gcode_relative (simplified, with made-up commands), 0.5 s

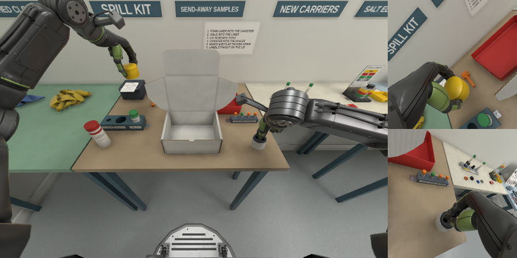R 426 -247 905, 0 0 -100, 81 -58 0, 0, tips 13 43 124, 24 47 125, 6 51 126, -10 43 56, -22 42 51. L 619 246 1068, 10 -2 -99, -98 16 -10, 50, tips 15 -14 124, 24 -79 125, 7 -78 125, -10 -43 56, -22 -42 51. Base. Head 0 46. Camera 103 0 1274, 69 0 -72, 0 -100 0

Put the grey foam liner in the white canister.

T1 G91 G1 X0.0 Y0.0 Z0.0 A0.0 B0.0 C0.0 S44.7
T1 M100 (thumb) -3.1 -50.6 6.0
T1 M100 (index) -4.1 56.5 3.6
T1 M100 (middle) -0.4 -5.3 -42.3
T1 M100 (ring) 0.1 -2.2 6.5
T1 M100 (little) 0.7 -1.0 4.0
T2 G91 G1 X0.0 Y0.0 Z0.0 A0.0 B0.0 C0.0 S34.9
